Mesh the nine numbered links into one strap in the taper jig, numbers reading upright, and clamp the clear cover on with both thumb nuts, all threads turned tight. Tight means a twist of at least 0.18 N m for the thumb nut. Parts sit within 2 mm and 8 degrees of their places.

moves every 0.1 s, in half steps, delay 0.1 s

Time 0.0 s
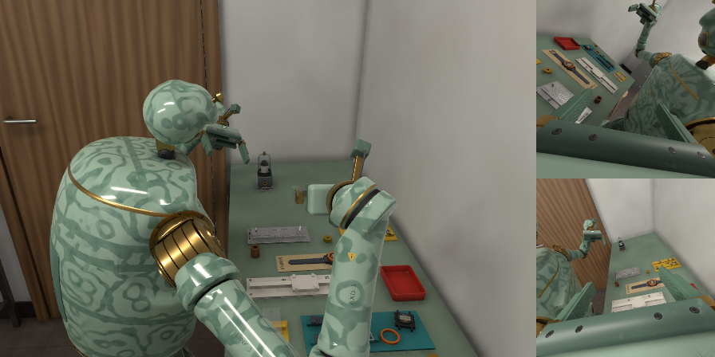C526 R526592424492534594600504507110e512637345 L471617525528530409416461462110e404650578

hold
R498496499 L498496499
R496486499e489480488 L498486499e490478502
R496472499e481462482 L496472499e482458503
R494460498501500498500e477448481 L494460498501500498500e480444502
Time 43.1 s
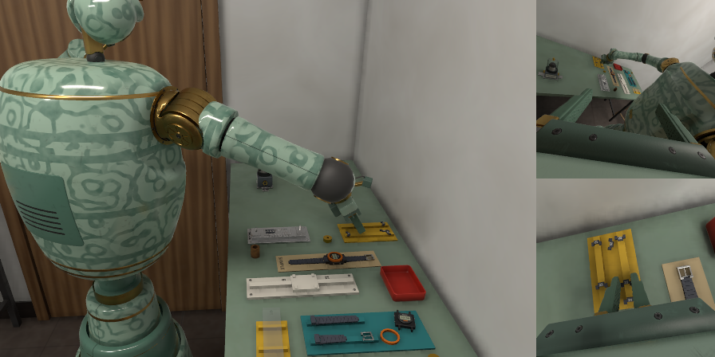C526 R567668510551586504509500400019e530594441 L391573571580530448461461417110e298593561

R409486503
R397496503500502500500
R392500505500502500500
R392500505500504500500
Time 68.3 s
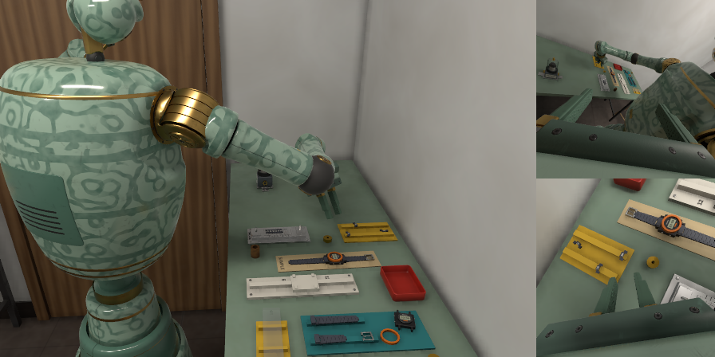C526 R551663520536586464430500429029e526605468 L391573571580530448461461417110e298593561

R549498507500424497500
R546498507500426497500
R545500506501430498500
R539506506501440498500
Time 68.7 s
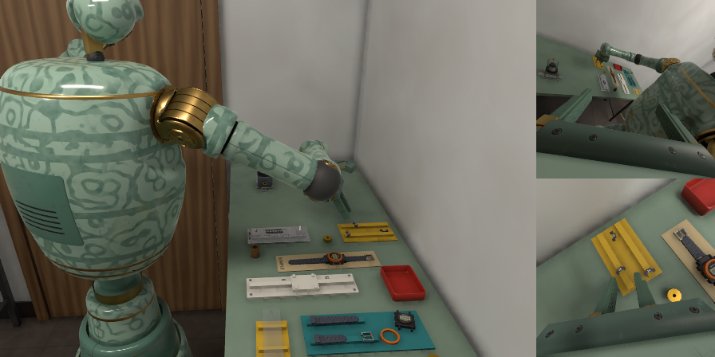C526 R562663521551585487477499403029e528603458 L391573571580530448461461417110e298593561

R529518506501454498500
R519528502501472498500
R507526501500486500500
R501518498
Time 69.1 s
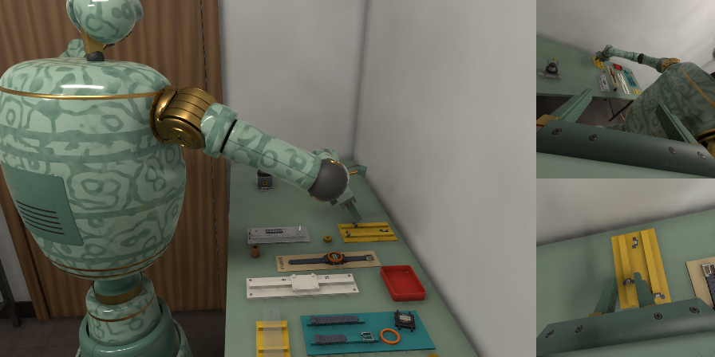C526 R568667523553585505511499401029e529599451 L391573571580530448461461417110e298593561

R498510499
hold
hold
R500500500
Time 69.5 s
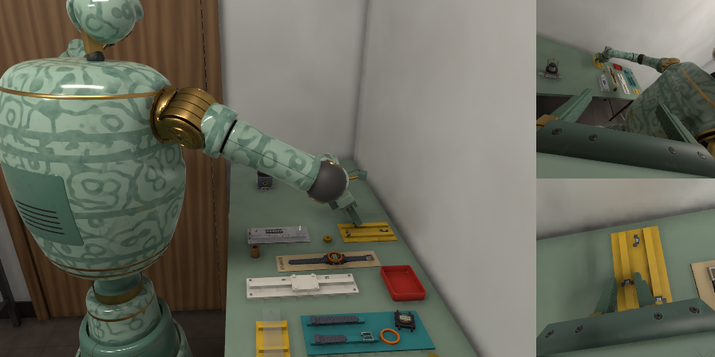C526 R568670522552585506513499401029e529600451 L391573571580530448461461417110e298593561

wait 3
R501502498503500500500
R501508498
R501508498
R501508498
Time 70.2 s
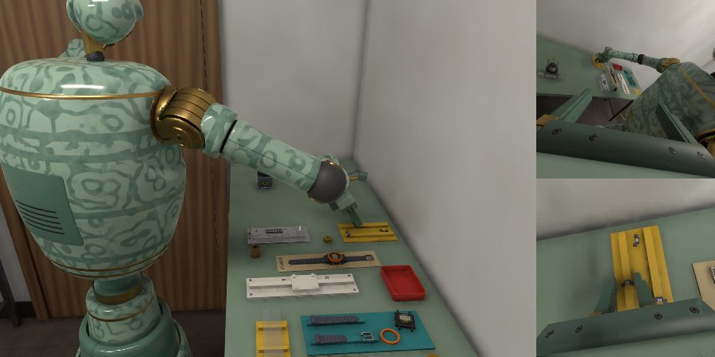C526 R569670522553585507513500401029e529600451 L391573571580530448461461417110e298593561

hold
R498504499
hold
hold
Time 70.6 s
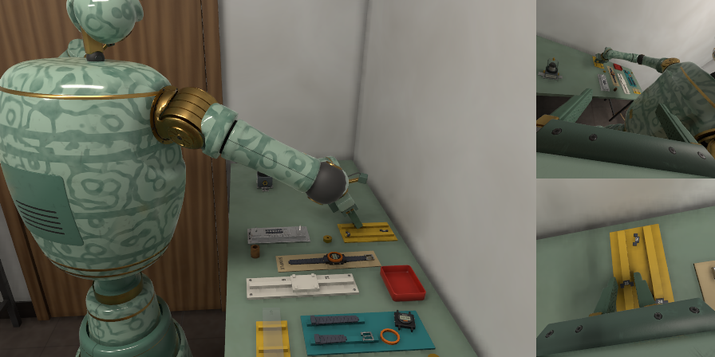C526 R569672522553585507513500401029e529601451 L391573571580530448461461417110e298593561

R500498500500502500490
hold
hold
hold
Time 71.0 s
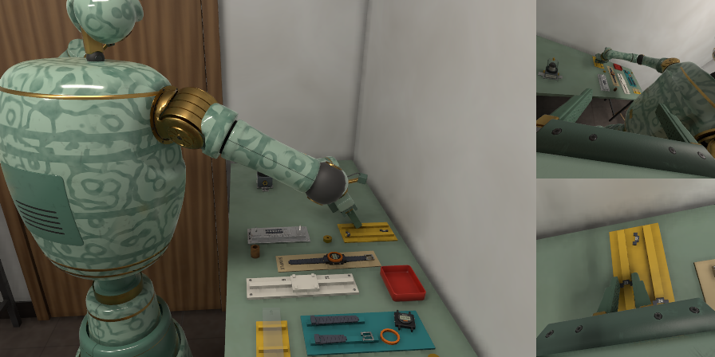C526 R569672522553585506512500401022e529601451 L391573571580530448461461417110e298593561

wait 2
R498498499
R498486499
R494474498
R475464495
R449462489
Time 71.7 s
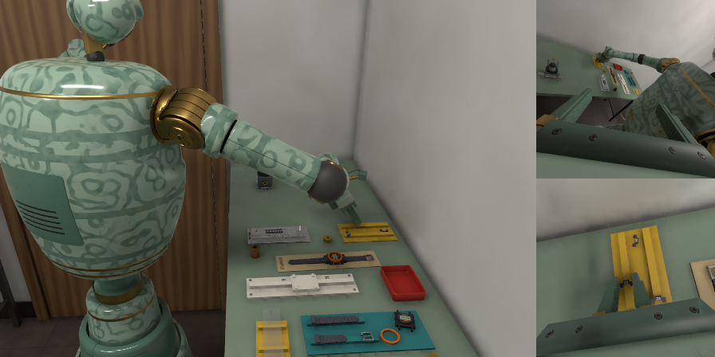C526 R568668522553585507512500401022e529600450 L391573571580530448461461417110e298593561

R422474485500504500500
R402490481
R390498480500504500500
R387500480499506502500
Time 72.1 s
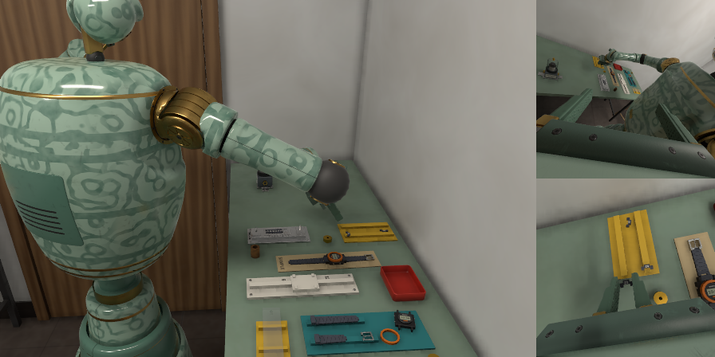C526 R550664519553585506510501401022e530598447 L391573571580530448461461417110e298593561

R387500480499506502500
R390500480
R394502481500504500500
R403504482
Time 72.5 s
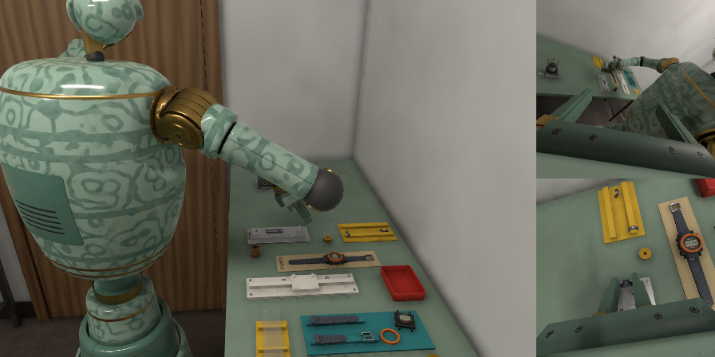C526 R527663515553585505507501400022e527603447 L391573571580530448461461417110e298593561

R425514487500504500500
R445524491
R473524496
R490520497
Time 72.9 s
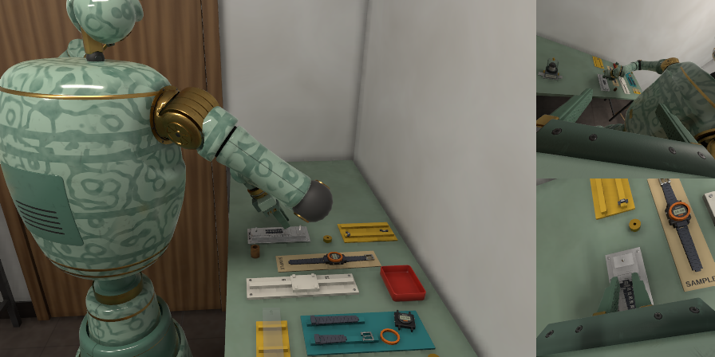C526 R513667513553585504505501400022e522612450 L391573571580530448461461417110e298593561

R498514499
R500506500
R500502500
hold
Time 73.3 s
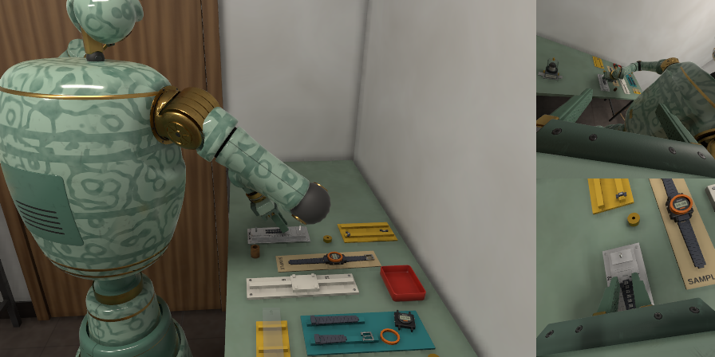C526 R512669513553585503505501400022e521613450 L391573571580530448461461417110e298593561

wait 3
R500500500497502500500
R502502501
R502504501
R500504500
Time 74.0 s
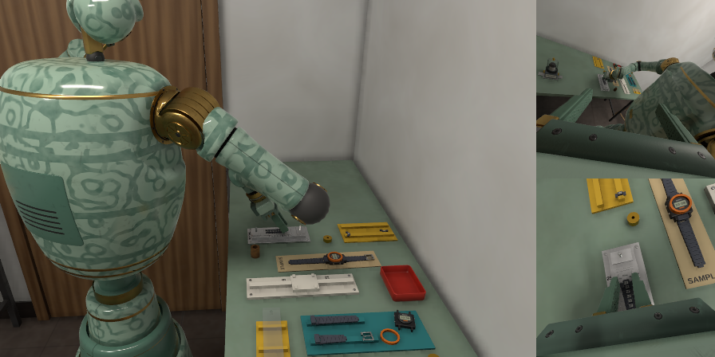C526 R513670513553585502504500400022e521614451 L391573571580530448461461417110e298593561

R498504499
R500504500
hold
hold
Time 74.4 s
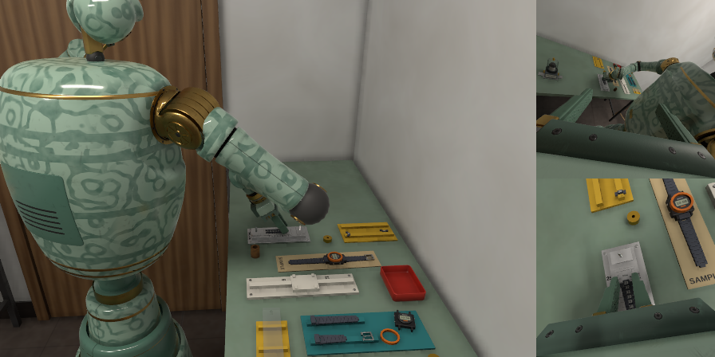C526 R513671513553585502504500400022e521614451 L391573571580530448461461417110e298593561

hold
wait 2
R498500499500500500505
hold
hold
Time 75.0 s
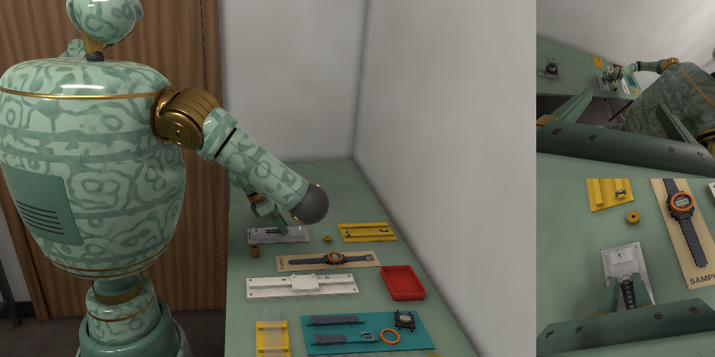C526 R512671513553585502504500400027e521614451 L391573571580530448461461417110e298593561

hold
R501494498
R503482500
R518470500500500500503
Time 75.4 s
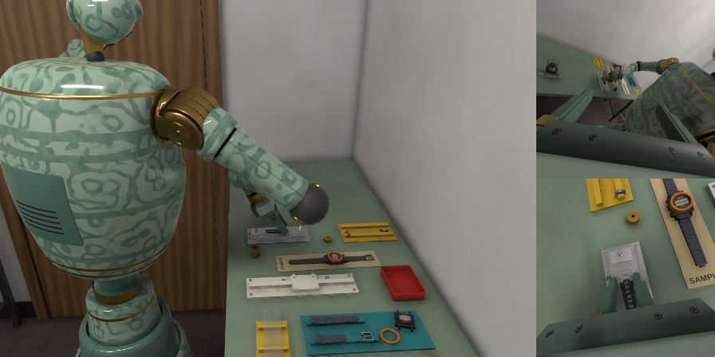C526 R512670513553585502504500400027e521614451 L391573571580530448461461417110e298593561

R544464497
R573470493499502502500
R599484490499504502500
R613496492
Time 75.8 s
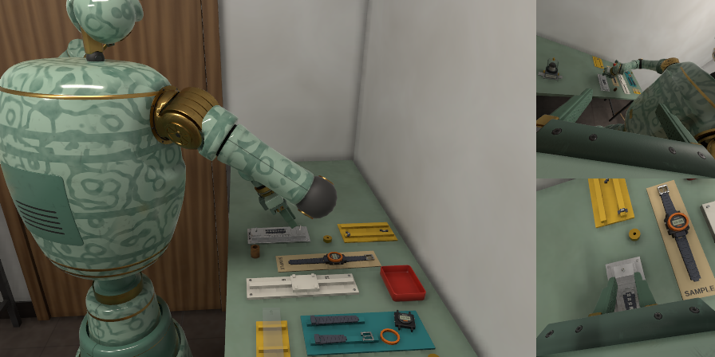C526 R521664512553585501504499400030e525607448 L391573571580530448461461417110e298593561

R616500492502504501500
R613498492
R607498492500502500500
R592506492500502500500
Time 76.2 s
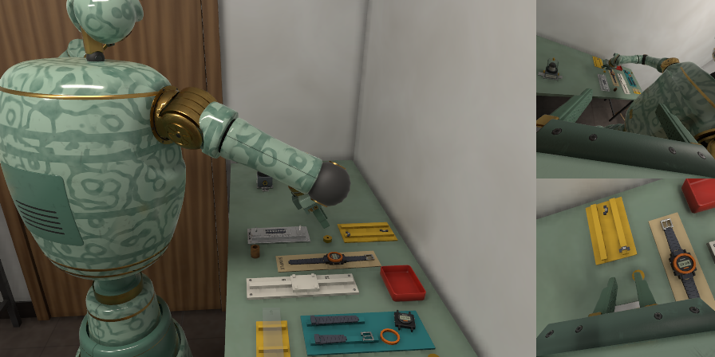C526 R545664510552586500501499400030e530597442 L391573571580530448461461417110e298593561

R568520493
R541526497
R517526498
R503518500
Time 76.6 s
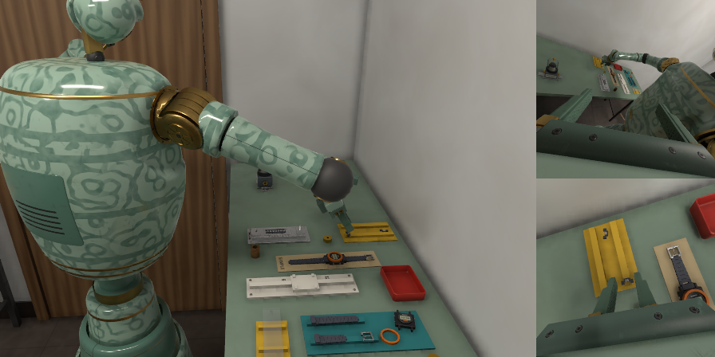C526 R560667509551586499500499400030e530595442 L391573571580530448461461417110e298593561

R497510500500502500500
hold
R498502499
hold
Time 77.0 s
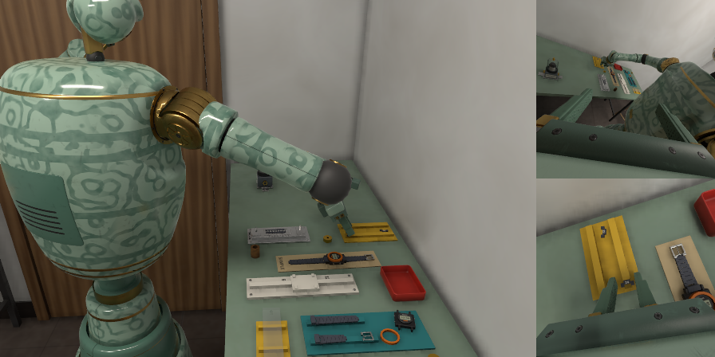C526 R561670509551586499499499400030e530596443 L391573571580530448461461417110e298593561

hold
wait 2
R500502500502496501500
R501504498503494500500
R500506497
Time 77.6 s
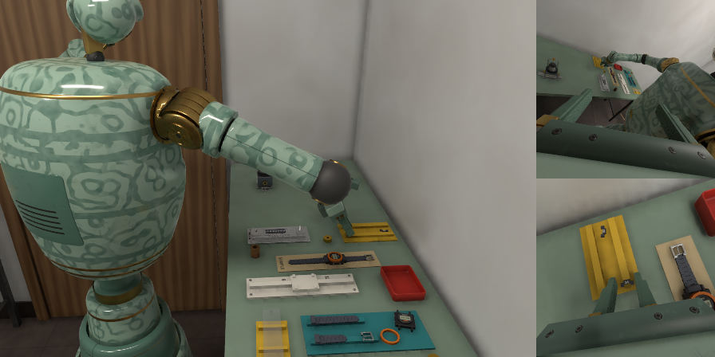C526 R561670509551586500500499400030e530596442 L391573571580530448461461417110e298593561

R498506499
R500506500
R500504500
hold
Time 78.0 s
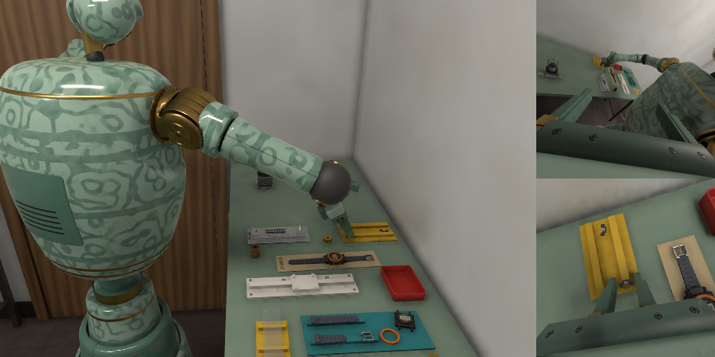C526 R561671509552586501502500400030e530596442 L391573571580530448461461417110e298593561

hold
R500498500500500500490
hold
hold
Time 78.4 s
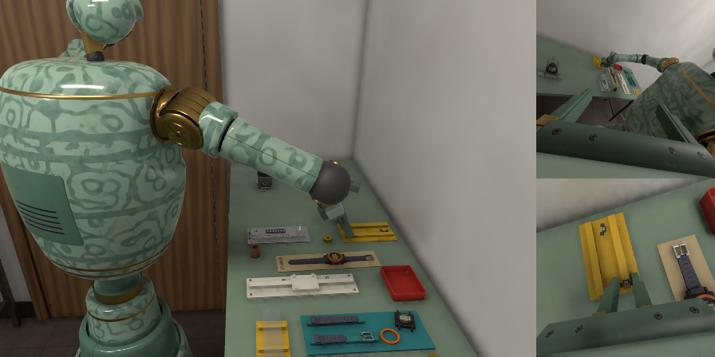C526 R561672509552586501502500400023e529597442 L391573571580530448461461417110e298593561

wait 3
R500498500
R498486499
R493474499
R473464501
R448460504
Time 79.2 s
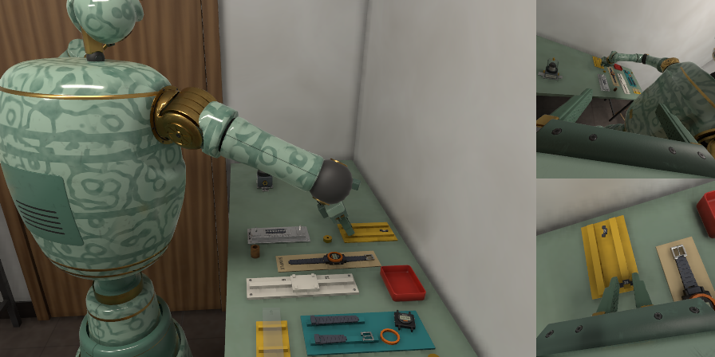C526 R560669509552586501502500400023e530595441 L391573571580530448461461417110e298593561

R421472505500498500500
R398488507
R387498508499498502500
R386500510499498502500
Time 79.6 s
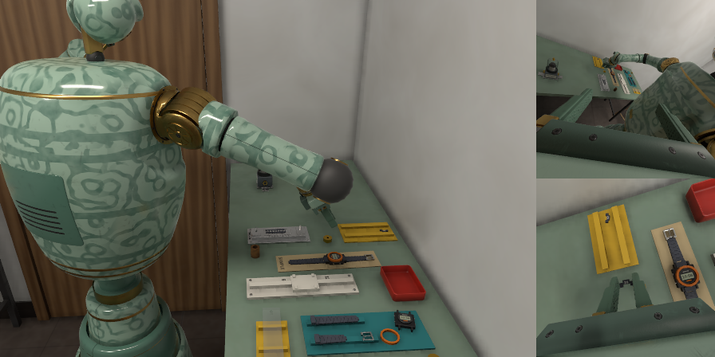C526 R545663510552586502503501400023e530596441 L391573571580530448461461417110e298593561

R391500509500498500500
R401502507500498500500
R422512506500498500500
R445524504
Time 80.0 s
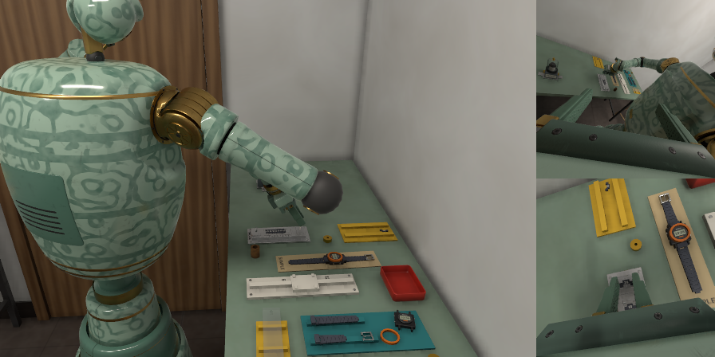C526 R522663513551586503504501400023e526606447 L391573571580530448461461417110e298593561

R470524501
R490520500
R500514500
R500508500
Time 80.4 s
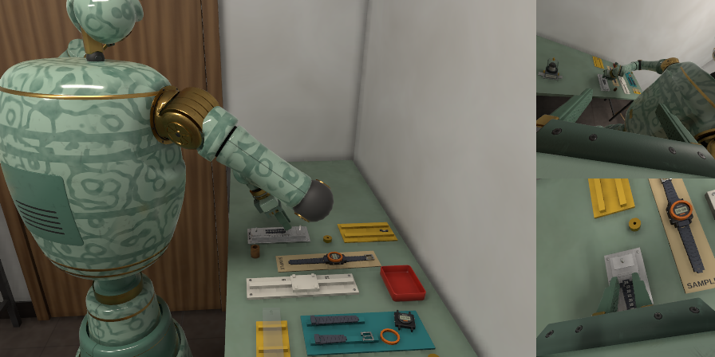C526 R515668513552586503505501400023e522611450 L391573571580530448461461417110e298593561

hold
hold
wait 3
R500502500498500499500
R498504499
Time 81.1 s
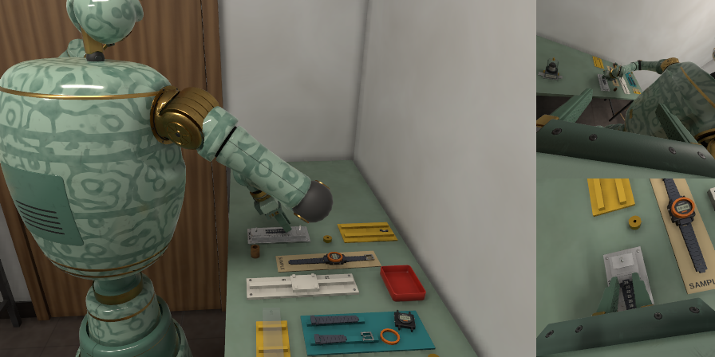C526 R515669513551586503505501400023e522612450 L391573571580530448461461417110e298593561

R498506499
R500506500
R500506500
hold
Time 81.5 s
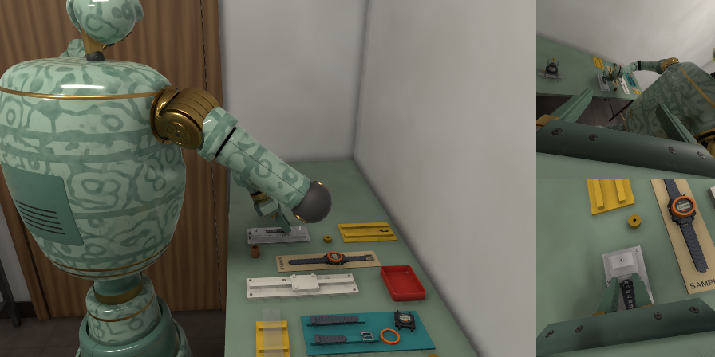C526 R515670513552585502505500400023e522612450 L391573571580530448461461417110e298593561

R498502499
hold
hold
R498502499499500502500
